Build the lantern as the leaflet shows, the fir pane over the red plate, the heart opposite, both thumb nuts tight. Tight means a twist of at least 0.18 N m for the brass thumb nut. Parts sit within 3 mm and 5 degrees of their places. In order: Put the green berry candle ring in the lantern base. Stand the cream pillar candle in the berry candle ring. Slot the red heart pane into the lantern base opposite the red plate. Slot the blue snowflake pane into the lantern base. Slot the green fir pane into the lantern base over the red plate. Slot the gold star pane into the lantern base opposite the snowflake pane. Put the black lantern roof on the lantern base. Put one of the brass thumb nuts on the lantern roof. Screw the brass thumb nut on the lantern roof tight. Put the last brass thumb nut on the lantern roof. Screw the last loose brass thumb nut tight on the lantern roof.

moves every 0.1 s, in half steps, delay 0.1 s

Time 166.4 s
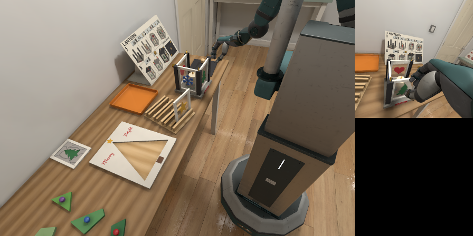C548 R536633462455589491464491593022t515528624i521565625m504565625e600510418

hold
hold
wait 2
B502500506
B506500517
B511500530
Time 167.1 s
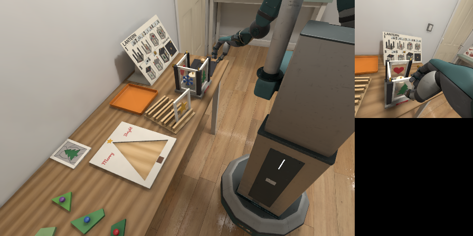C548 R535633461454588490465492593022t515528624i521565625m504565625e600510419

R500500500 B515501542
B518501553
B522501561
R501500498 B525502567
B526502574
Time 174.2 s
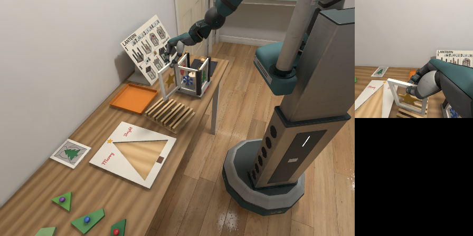C548 R480606424458576450424500565003t515536624i521554626m504554625e592509434

R480450508499502502500
R487470503
R495486502
hold
hold
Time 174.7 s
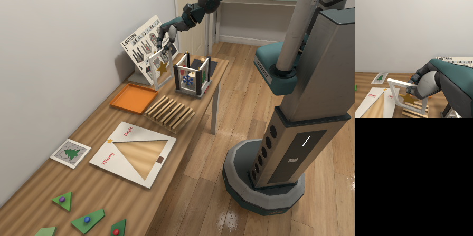C548 R476597426457575451425500566003t515536624i521554626m504554625e594508434

hold
B499500498
R500498500 B498500490
B495500477
R502498501498500499500 B492500464
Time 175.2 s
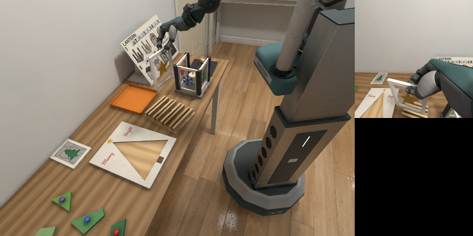C548 R477597428456575452426500568003t515536624i521554626m504554625e595508434

R502500501 B489500454
R502500501500500500500 B487501445
B485501437
B483501430
B482501425
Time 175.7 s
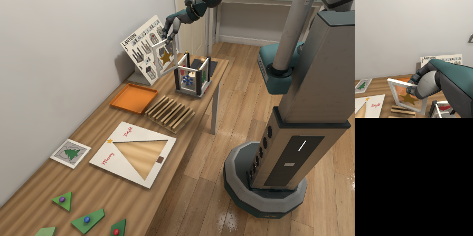C548 R481597451447575461441501581003t515536624i521554626m504554625e599508433

R500498500 B481501422
B481501422
R501500503 B481501422
B483501426
B484501430
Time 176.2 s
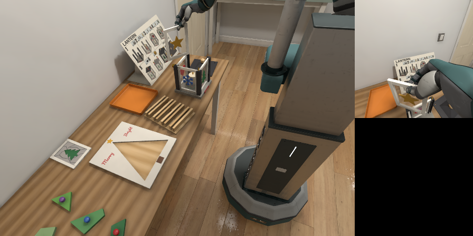C548 R496597481438575478467500594003t515536624i521554626m504554625e604508431

B485501437
B486501445
R499500497 B489501455
B492500467
B495500479
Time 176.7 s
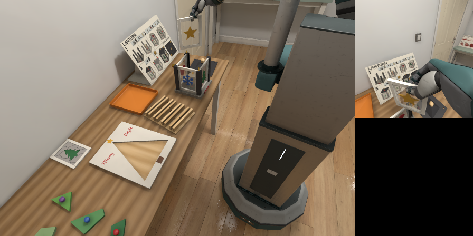C548 R512597500435575491487500599003t515536624i521554626m504554625e606508429

R500498500 B497500490
R499498497 B495500494
B488500489
B478501479
B467501469
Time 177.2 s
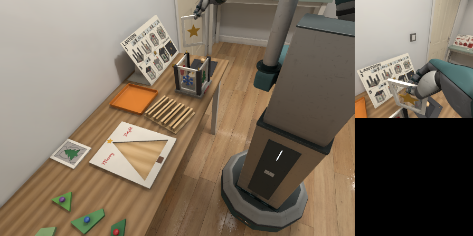C548 R515597502434575495493501600003t515536624i521554626m504554625e605508425

B458502462
R500500500 B450502453
B443503448
B437503442
B434504439
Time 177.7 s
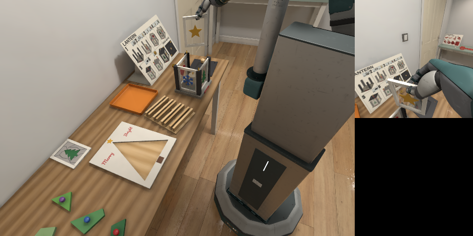C548 R517597499434575506509501600003t515536624i521554626m504554625e592508407

B433504437
R504500502 B432504437
B433504439
B436504441
B441504445
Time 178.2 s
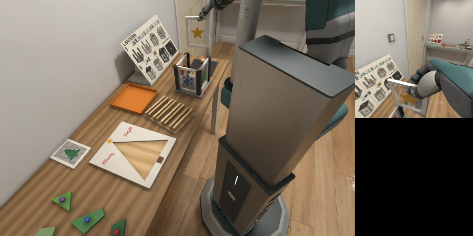C548 R519597494438575521532500595003t515536624i521554626m504554625e570508387

R501500503 B448503452
B455502460
R500500500 B463502467
B472501475
B482501485
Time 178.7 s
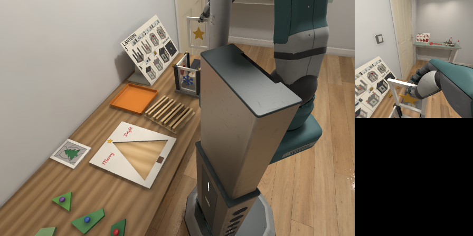C548 R520597491442575531547500588003t515536624i521554626m504554625e555508378

R500500500
hold
hold
hold
R498498499
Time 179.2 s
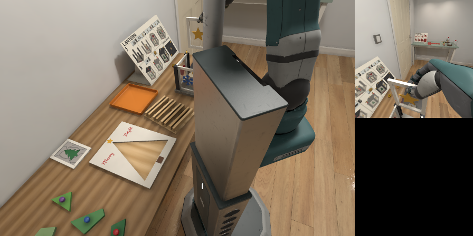C548 R519597491442575531548501587003t515536624i521554626m504554625e553508377

Rt503516494m500495497
hold
hold
hold
R496518512504500502500
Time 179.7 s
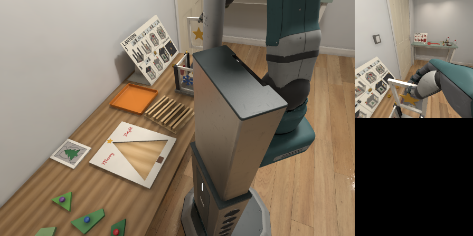C548 R520597491442575532549501587003t516537624i521554626m504554625e554508377

R492534520504502505500
R492534520
R496520512503502504500
R498506504
hold
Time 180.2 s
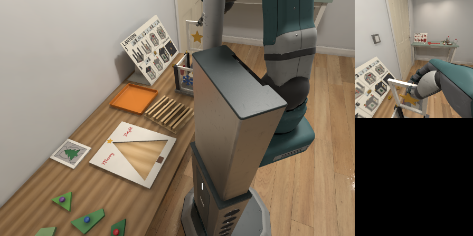C548 R518603495441573534550500587003t516537624i521554626m504554625e552511384

R500500500
hold
R501500498
R501508498501498498500
R500516500
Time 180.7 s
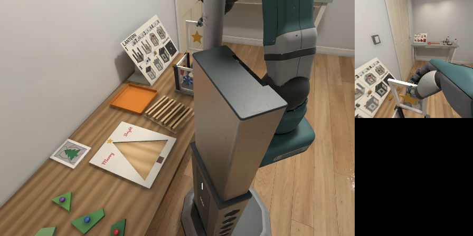C548 R518603495441573535550499587003t516537624i521554626m504554625e552512384

R500522500
R501520498
R501512498
hold
hold
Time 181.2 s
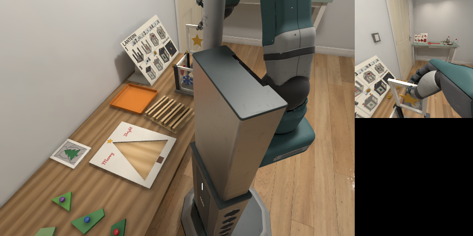C548 R518608495441573534549499587003t516537624i521554626m504554625e551513387

hold
R498502499
R498504499
R498506499t502515495i499488495m500496498
R500506500
R500506500
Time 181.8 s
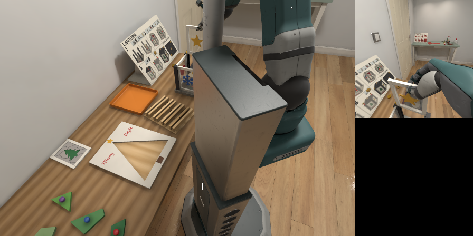C548 R518609495441573534549499587003t516537624i521554626m504554625e551513387

R500506500
hold
hold
hold
R503510499
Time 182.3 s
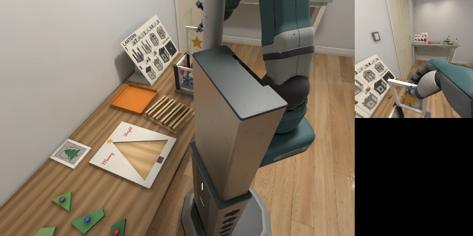C548 R518610495441573534549499587003t516536624i521554626m504554625e551514388

R503520499
R502526501499502502500
R502528501
R504534502
R502544501
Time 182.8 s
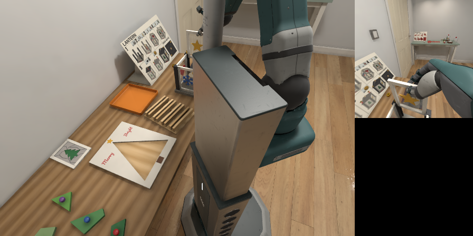C548 R519617495441573535550500587003t516536624i521554626m504554625e550517393

R502552501
R502556501
R503562499
R501564498
R501566498
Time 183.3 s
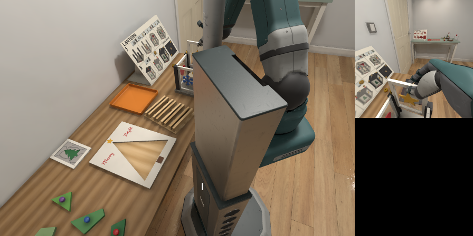C548 R519633495441573535550500587003t516536624i521554626m504554625e548524402

R500564500
R500558500
R501548498
R503536499
R503524499
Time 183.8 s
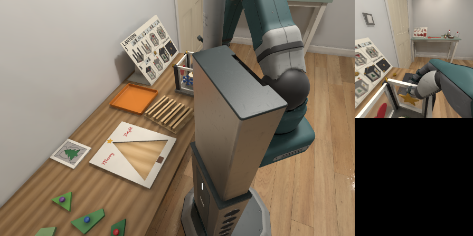C548 R519647495441573535550500587003t516536624i521554626m504554625e546534411

R501512498
hold
R501500498
hold
Rt501512497i499491497m500497499
Rt500504499i500497499m500499500
Rt500499500i500501500m500501500
Rt500497500i500503500m500503500
Rt500495500i500505500m500505500
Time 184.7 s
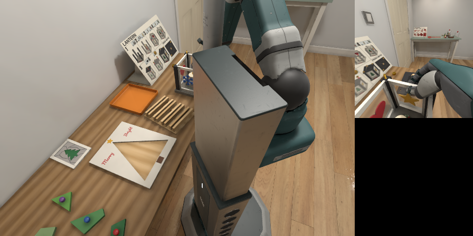C548 R519649495441573535550500587005t516535625i521555626m504555625e546535412

Rt500491500i500512499m500510500
R500500500t500494500i500509499m500508500
Rt500497500
Ri500501500
hold
